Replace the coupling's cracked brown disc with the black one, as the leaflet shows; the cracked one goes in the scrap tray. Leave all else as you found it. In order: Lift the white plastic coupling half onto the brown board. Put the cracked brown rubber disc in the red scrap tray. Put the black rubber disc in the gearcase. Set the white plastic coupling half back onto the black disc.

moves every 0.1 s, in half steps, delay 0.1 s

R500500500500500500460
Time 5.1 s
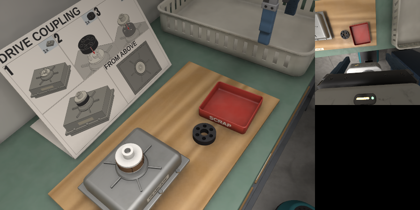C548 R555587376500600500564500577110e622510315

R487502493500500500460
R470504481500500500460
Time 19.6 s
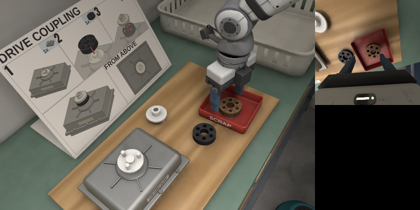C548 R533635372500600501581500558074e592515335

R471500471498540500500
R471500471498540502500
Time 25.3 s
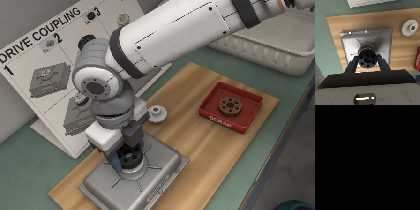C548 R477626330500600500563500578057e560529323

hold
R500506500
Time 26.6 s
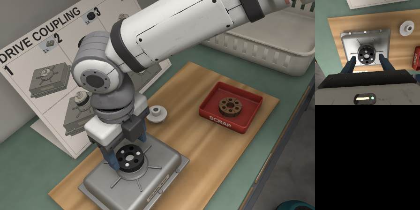C548 R478622332500600500563500578070e562528324

R530492599
R530500601
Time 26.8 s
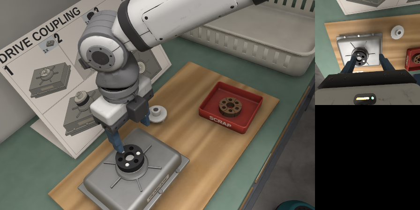C548 R479620338500600500563500578070e565526327

R530506601
R529520597
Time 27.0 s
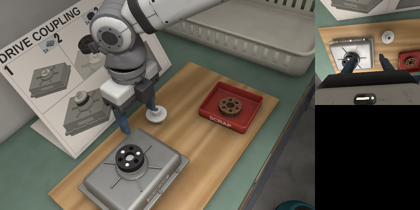C548 R483619351500600500563500578070e566526331

R529534591
R523554576
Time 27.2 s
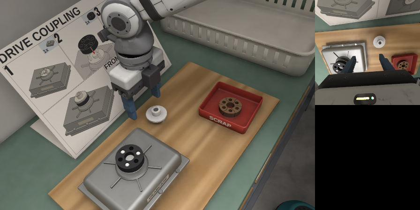C548 R485621361500600500563500578070e566526335

R516566554
R509564529
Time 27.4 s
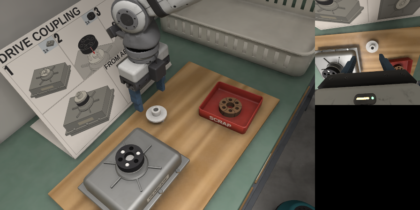C548 R488626369500600500563500578070e566528339

R503550512
R502528502
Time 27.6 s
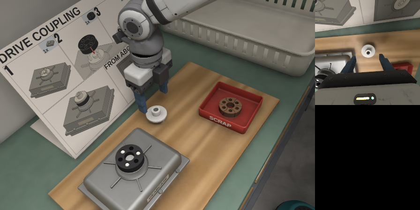C548 R489633373500600500563500578070e564530342

hold
hold
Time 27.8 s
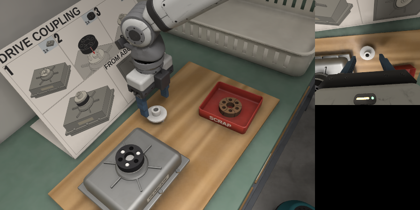C548 R489636373500600500563500578070e562531342

hold
hold
R500516500500500500472
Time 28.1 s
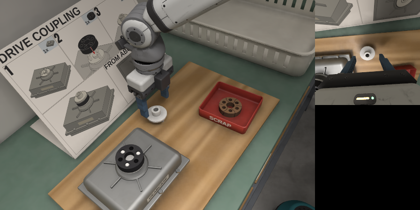C548 R489636373500600500563500578070e562531342

R500530500
R500536502
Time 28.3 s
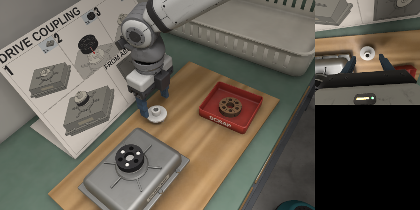C548 R489637373500600500563500578070e562531342

R500528502
R500516500
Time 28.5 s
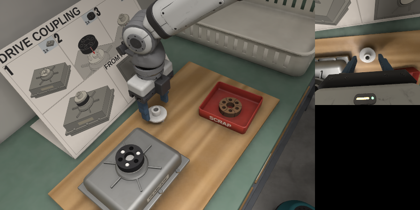C548 R489641373500600500563500578061e560533343

hold
hold
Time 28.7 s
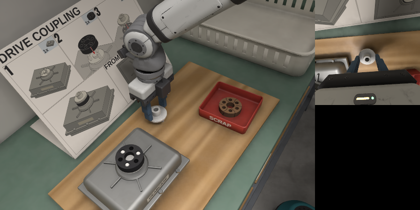C548 R489643374500600500563500578043e560533344

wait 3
R500500500500500500460
R500500500500500500460
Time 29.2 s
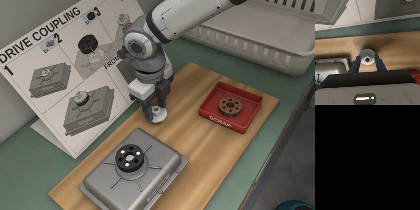C548 R489643373500600500563500578042e560533343

R500500500500500500460
R500498500500500500463
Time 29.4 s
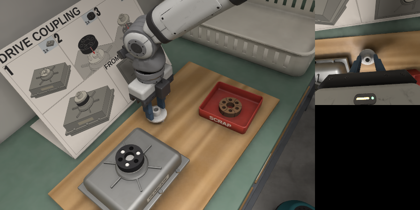C548 R489643373500600500563500578033e560533343

hold
hold
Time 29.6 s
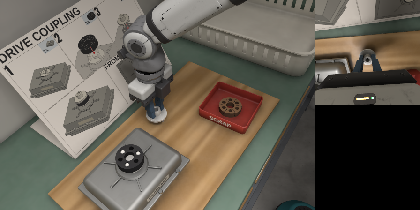C548 R489643373500600500563500578023e560533343

R502500500
hold
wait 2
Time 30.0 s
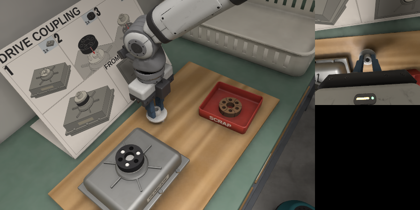C548 R489643373500600500563500578023e560533343

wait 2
R500476500
R500448498
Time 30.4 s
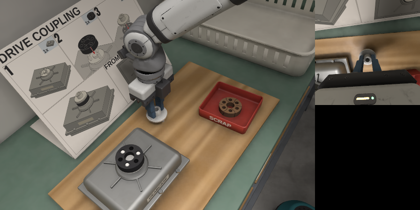C548 R489643373500600500563500578023e560533343

R497416490
R494402481
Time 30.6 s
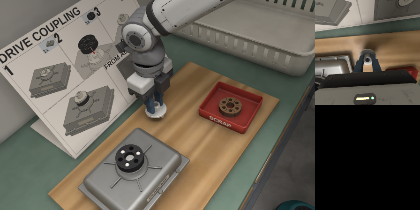C548 R489636373500600500563500578023e561532343

R487398461
R483406442
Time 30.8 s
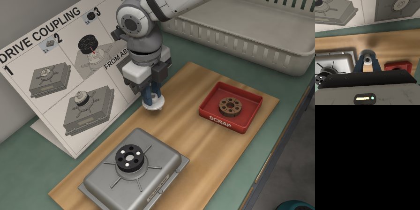C548 R488626371500600500563500578023e565529340

R476430418
R471454403
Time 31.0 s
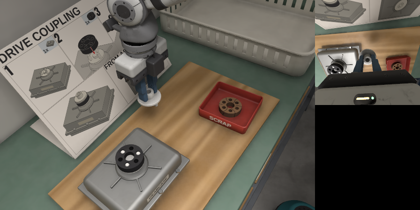C548 R486617364500600500563500578023e567526337

R470478393
R467492389
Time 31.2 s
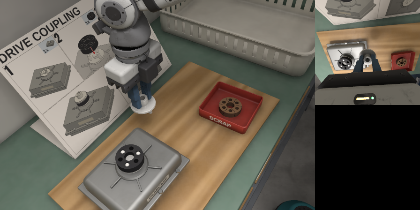C548 R483613354500600500563500578023e568525333

R468502393
R471508403
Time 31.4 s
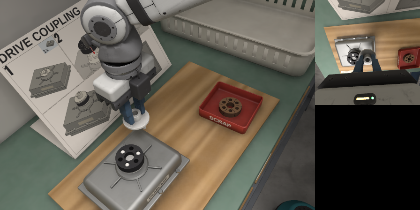C548 R480613343500600500563499578023e567525328

R480516432
R489522459
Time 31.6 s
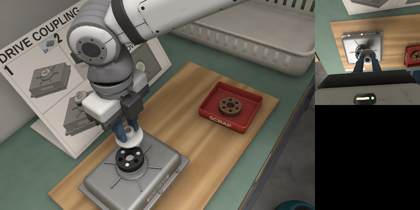C548 R478614333500600500563499578023e565526325

R496518484
hold
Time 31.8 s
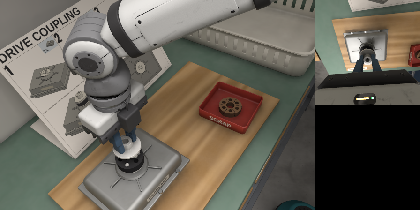C548 R477616330500600500563500578023e564527323

hold
hold
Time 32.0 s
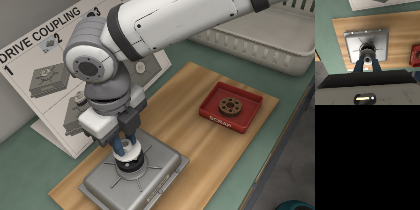C548 R477617330500600500563500578023e563527323

R500500500
R500504500
R500514500
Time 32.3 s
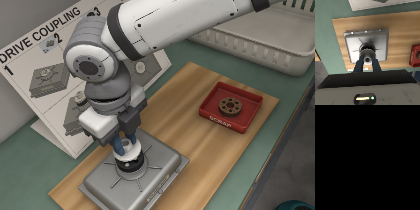C548 R477617330500600500563500578023e563527323

R500520500
R500520500
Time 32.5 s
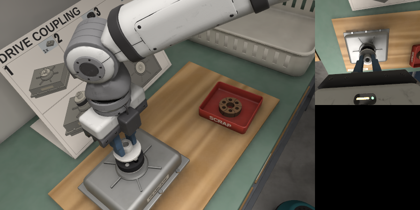C548 R477618330500600500563500578023e563527323

R500518500
R500518500
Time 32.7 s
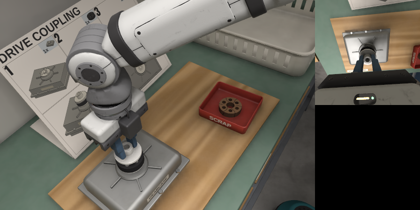C548 R477620330500600500563500578023e562528323

R500514500
R500508500
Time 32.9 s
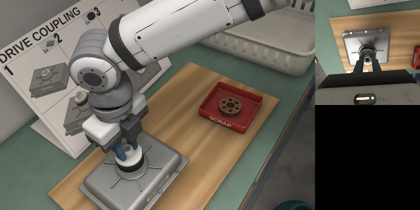C548 R477622330500600500563500578023e562528323

hold
hold
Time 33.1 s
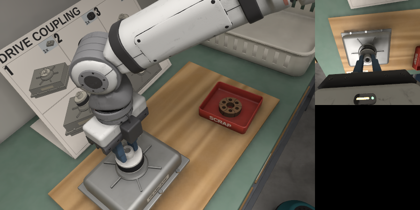C548 R477623330500600500563500578023e561528323

R500500500500500500540
R500498500500500500540
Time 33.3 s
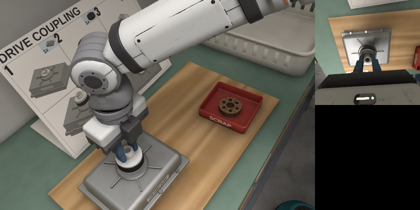C548 R477623330500600500563500578023e561528323

R500498500500500500540
R500492500500500502537
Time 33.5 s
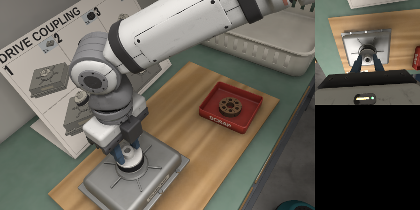C548 R477623330500600500563500578038e561528323

R500476500
R502454500500500500500
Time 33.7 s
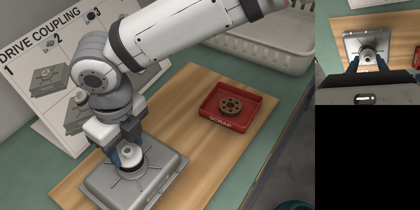C548 R477622330500600500563500578056e562528323

R506428495
R511410491
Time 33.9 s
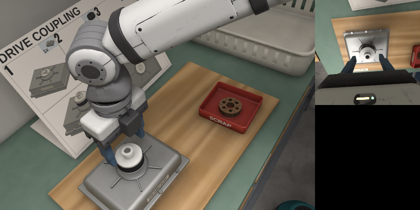C548 R477617330500600500563500578070e563527323

R522408481
R531416474
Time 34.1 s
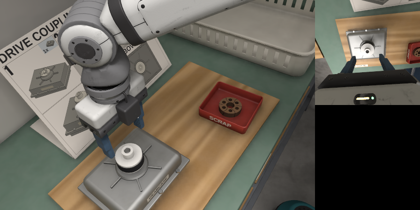C548 R478607329500600500563500578070e566525322

R533438472
R528458477
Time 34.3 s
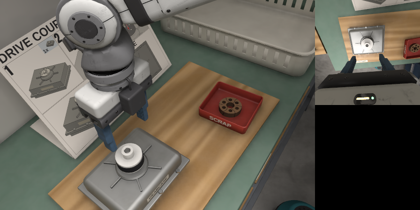C548 R482599326500600500563500578070e571522321

R515482486
R506494495
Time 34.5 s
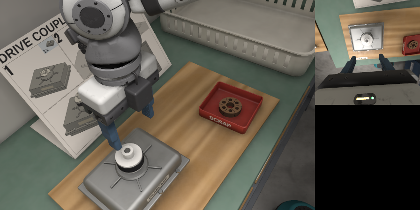C548 R484595324500600500563500578070e574520320

hold
hold
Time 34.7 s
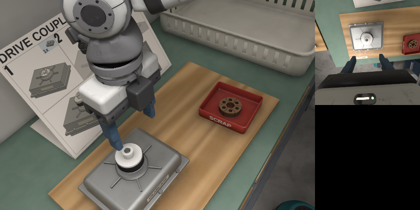C548 R484595324500600500563500578070e575520320

hold
hold
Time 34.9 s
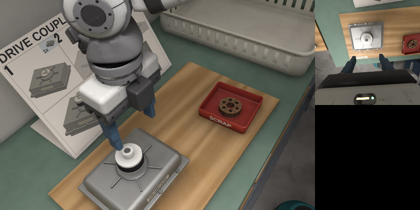C548 R484595324500600500563500578070e575520320

hold
hold
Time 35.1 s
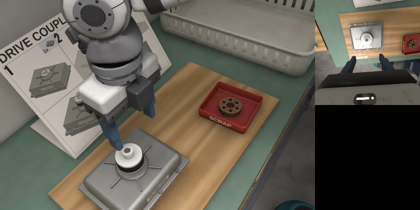C548 R484595324500600500563500578070e575520320

hold
hold
